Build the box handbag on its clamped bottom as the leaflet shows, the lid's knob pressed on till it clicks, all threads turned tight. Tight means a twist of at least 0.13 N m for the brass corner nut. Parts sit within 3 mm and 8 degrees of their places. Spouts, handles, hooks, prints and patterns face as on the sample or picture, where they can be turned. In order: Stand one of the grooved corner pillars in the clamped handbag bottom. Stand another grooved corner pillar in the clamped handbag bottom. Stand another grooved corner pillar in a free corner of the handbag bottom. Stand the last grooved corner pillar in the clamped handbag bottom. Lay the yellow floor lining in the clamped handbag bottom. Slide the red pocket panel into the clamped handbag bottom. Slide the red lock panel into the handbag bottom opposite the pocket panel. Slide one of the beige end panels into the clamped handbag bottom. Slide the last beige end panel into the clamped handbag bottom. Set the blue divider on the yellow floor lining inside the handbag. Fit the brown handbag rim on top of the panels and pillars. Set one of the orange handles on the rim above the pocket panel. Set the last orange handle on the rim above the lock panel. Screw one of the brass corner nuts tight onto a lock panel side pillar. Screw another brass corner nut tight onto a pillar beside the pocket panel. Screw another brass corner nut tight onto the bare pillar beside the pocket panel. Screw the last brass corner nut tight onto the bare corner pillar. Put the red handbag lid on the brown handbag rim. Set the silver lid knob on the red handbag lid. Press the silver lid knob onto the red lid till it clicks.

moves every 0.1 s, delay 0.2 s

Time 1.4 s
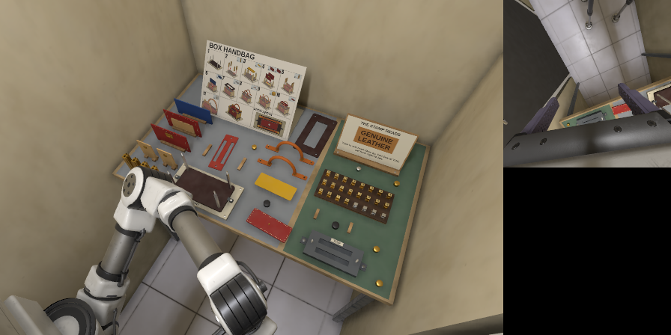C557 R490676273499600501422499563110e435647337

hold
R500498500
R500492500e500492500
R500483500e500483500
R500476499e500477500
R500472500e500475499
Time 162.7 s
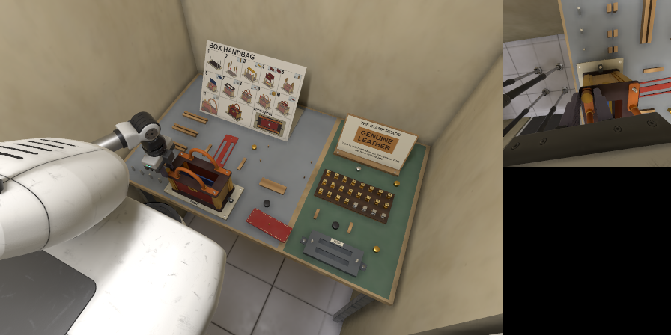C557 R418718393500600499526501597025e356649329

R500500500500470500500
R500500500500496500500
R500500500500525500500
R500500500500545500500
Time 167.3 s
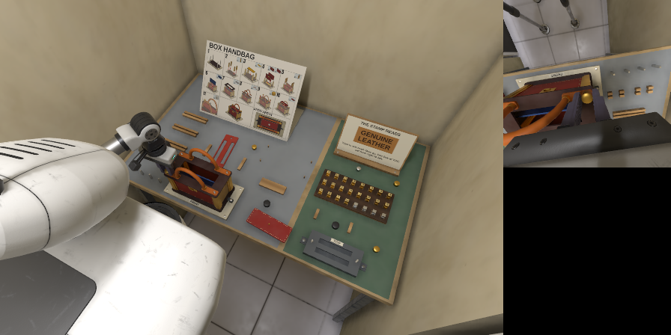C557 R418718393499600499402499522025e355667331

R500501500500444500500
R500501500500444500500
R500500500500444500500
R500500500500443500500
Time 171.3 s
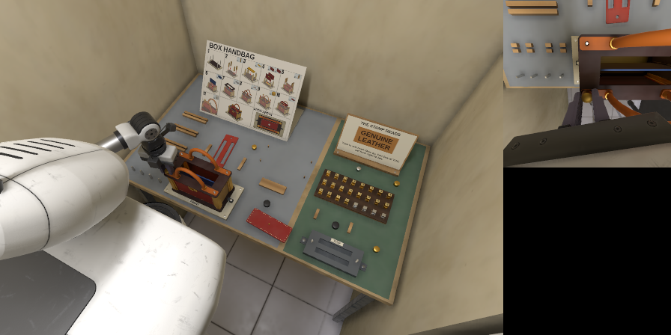C557 R418718393499600499594500467018e355656330

R500499499499556500500e499509501
R500499499499556500500
R500499500500556500500
R500499500500557500500
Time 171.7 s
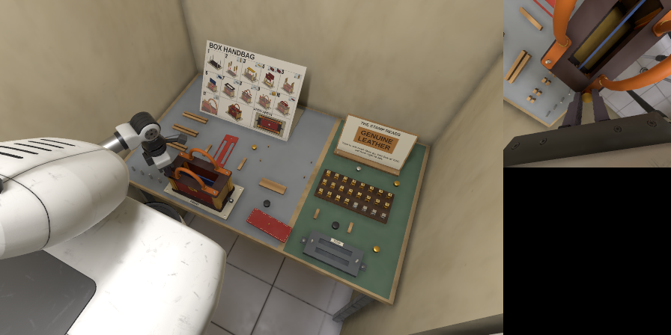C557 R418718393499600499533500406018e355661330

R500499500499557500500
R500499499499556500500
R500499499500556500500
R500499500500556499500
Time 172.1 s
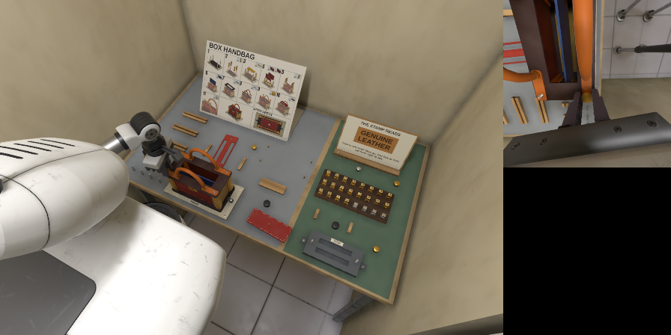C557 R418718393499600499465499406018e355663330

R500499500499557500500e499509501
R500499500500557500500
R500499500500556500500
R500499500500556500500
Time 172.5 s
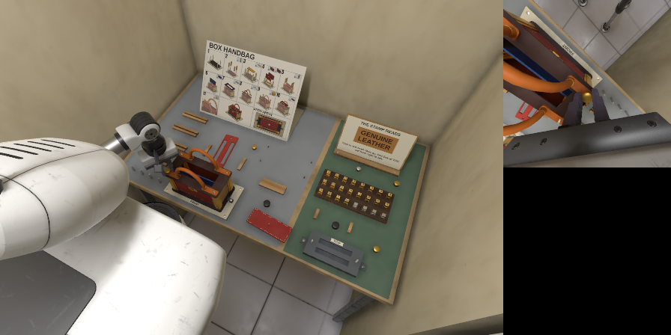C557 R418718393499600499408499460018e354665330

R500499500500556500500
R500499499500553500500
R500499499500535500500
hold
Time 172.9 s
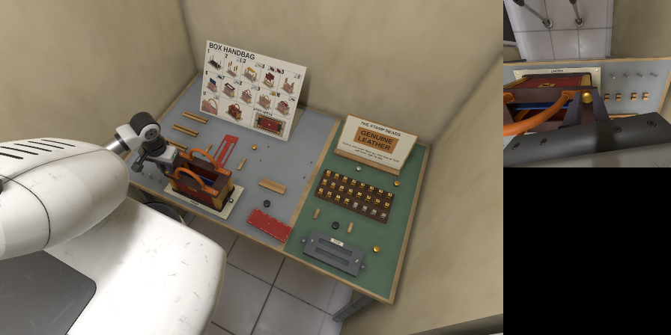C557 R418718393499600499410500544018e354668331

hold
hold
R500499500499496500510
R500499500499489500506
R500499500500472500500
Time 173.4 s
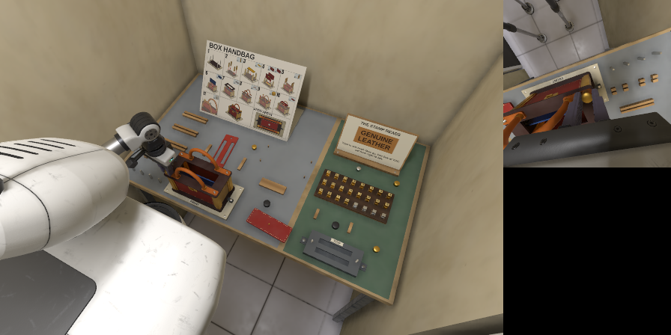C557 R418718393499600500417500555018e354668331

R500499500500455500500e499499499
R500500499500446500500
R500501500500444500500
R500500500500443500500
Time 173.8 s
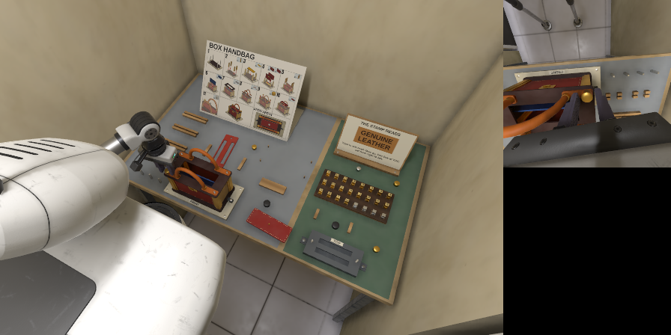C557 R418718393499600499401500513024e354667331

R500500500500443500500
R500500500500444500500
R500500500500444500500e500495499
R500500500500443500500
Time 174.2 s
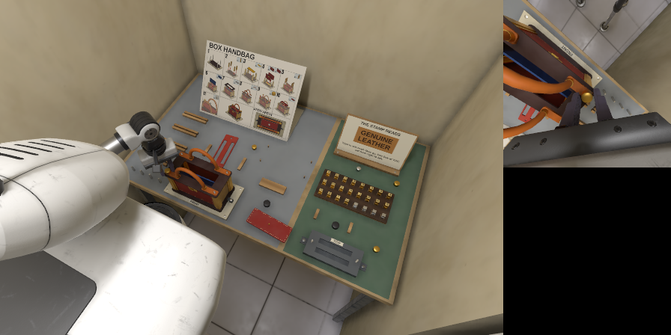C557 R418718393500600499422499438024e354664330

R500500500500443500500
R500500500500444501500e499495499
R500500500500444501500
R500500500500444500500
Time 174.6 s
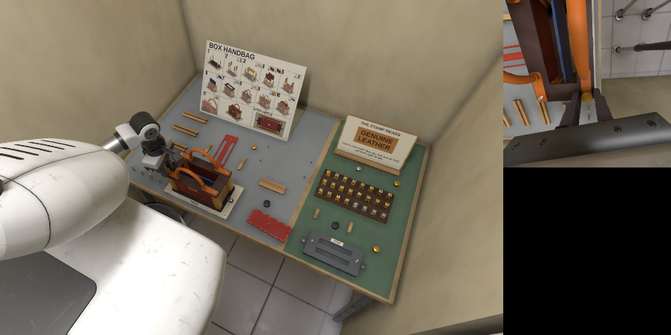C557 R418718393500600499480499402024e355663330

R500500500500444500500
R500500500500444500500
R500500500500443500500
R500500500501443500500e501495499
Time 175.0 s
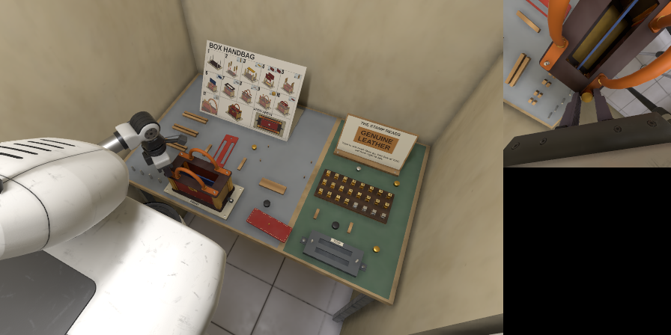C557 R418718393499600499563499423024e355659330

R500500500501444501500
R500500500500444500500
R500499500500444500500
R500500500500443500500
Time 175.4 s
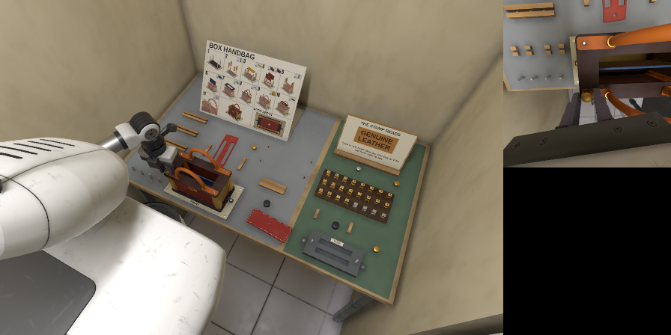C557 R418718393499600499600501491024e355656330

R500500500500443500500
R500500500500444500500
R500500500500444500500e501493499
R500500500500444500500
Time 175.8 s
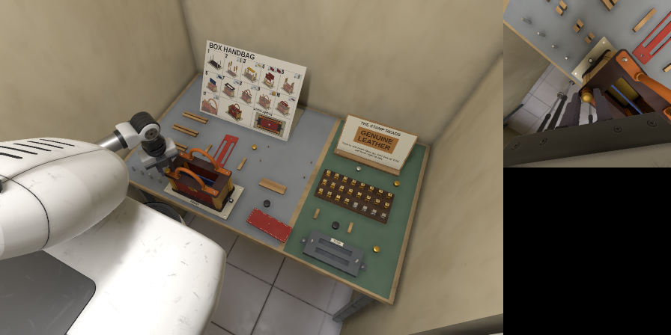C557 R418718393500600499582501558024e355653329

R500500500500444500500
R500499500500444501500
R500500500500448501475
R500500500500469500500
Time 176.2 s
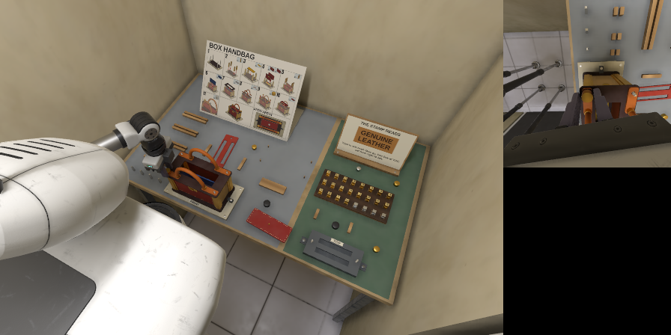C557 R418718393500600499507501600024e356647329

R500500500500496500500
R500500500500525500500
R500500500500545500500e497512500
R500500500500554499500
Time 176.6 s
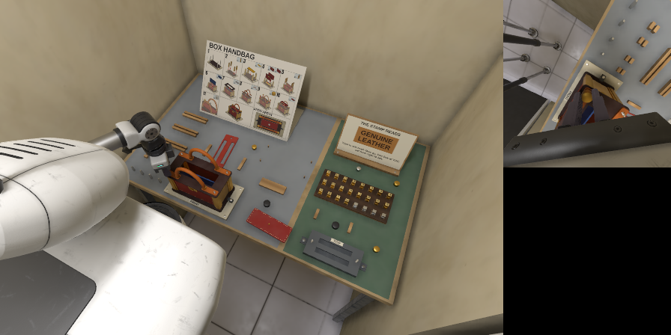C557 R418718393499600499476501597018e357646329

R500500500500555499500
R500500500500555500500
R500500500500556500500e498512501
R500500500500556500500
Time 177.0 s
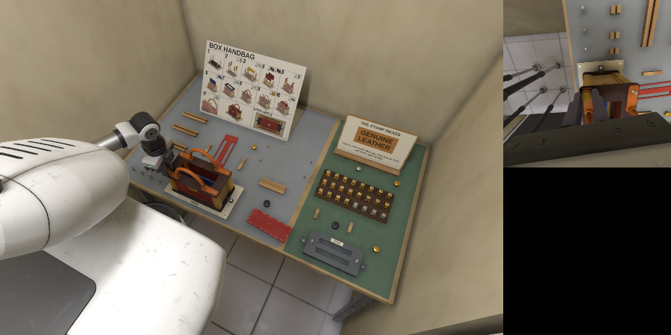C557 R418718393500600499548501588018e356651329

R500500500500556500500
R500500500500556500500
R500500500500556500500
R500500500500556500500e499511501
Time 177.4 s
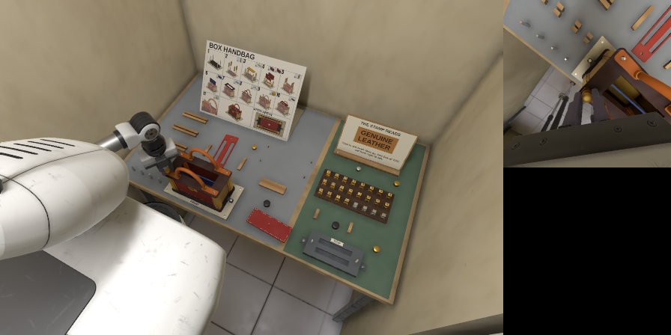C557 R418718393500600499596501527018e355655329

R500500500500556500500
R500500500500555500500
R500500500500555500500
R500500500500556500500
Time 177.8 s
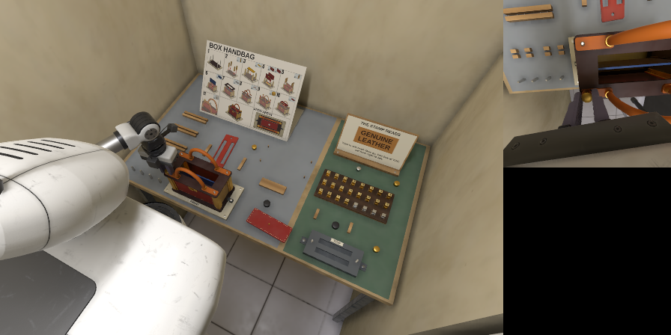C557 R418718393500600499587500451018e355659330

R500500500500557500500
R500500500500557500500
R500500500499557500500e500509503
R500500500499556500500
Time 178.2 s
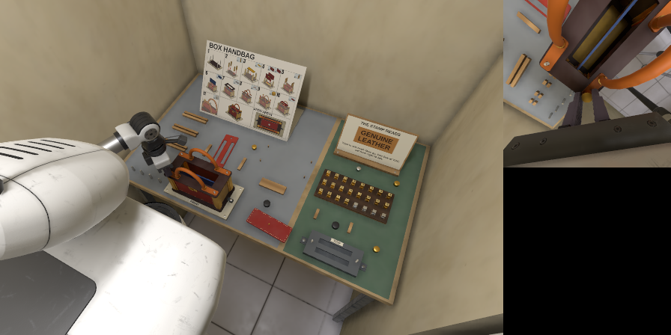C557 R418718393500600499528500404019e355661330

R500500500500556500500
R500500500500557500500
R500500499500557500500
R500500499500556500500
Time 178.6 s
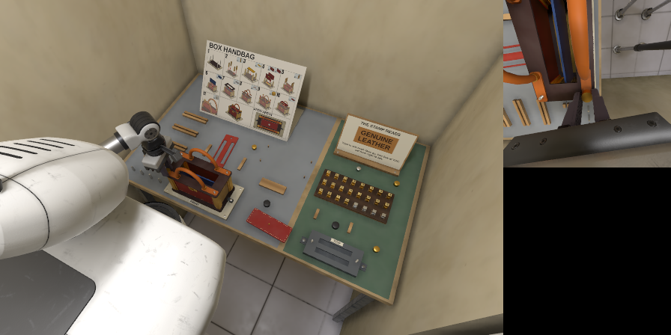C557 R418718393499600499461499408019e354664330

R500500499500556500500
R500500500500556500500e500508501
R500500500499554500500
R500500500500535500500
